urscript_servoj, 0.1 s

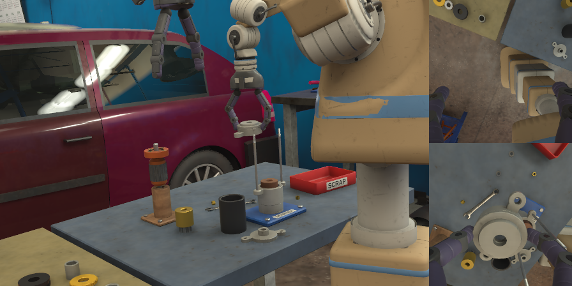R joints 121 33 -123 105 -69 21 -23, 391 -277 231, -1 0 -100, -100 -3 1, 59, tips 0 -39 146, 0 37 147. L joints 159 28 -122 115 -71 54 -102, 301 239 426, 0 0 -100, 0 -100 0, 126, tips 0 75 146, 0 -74 147. Torso joints 561. Base. Camera -155 1044 470, 44 -88 -19, -90 -43 -7
servoj([2.1142, 0.5804, -2.1515, 1.8385, -1.1971, 0.3617, -0.4065]) # right
rq_move(135) # right
set_thumb([0.000, -0.039, 0.146]) # right
set_index([0.000, 0.037, 0.147]) # right
servoj([2.7728, 0.4957, -2.1367, 2.0089, -1.2406, 0.9486, -1.7723]) # left
rq_move(0) # left
set_thumb([0.000, 0.075, 0.146]) # left
set_index([0.000, -0.074, 0.147]) # left
set_torso([0.561])
set_base([0.000, 0.000, 0.0000])

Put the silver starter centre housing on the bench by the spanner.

servoj([1.9946, 0.5793, -2.2023, 1.7287, -1.1291, 0.2770, -0.4996]) # right
rq_move(165) # right
set_thumb([0.000, -0.019, 0.142]) # right
set_index([0.000, 0.009, 0.140]) # right
servoj([2.7732, 0.4960, -2.1363, 2.0097, -1.2410, 0.9495, -1.7718]) # left
set_base([0.000, 0.000, -0.0004])
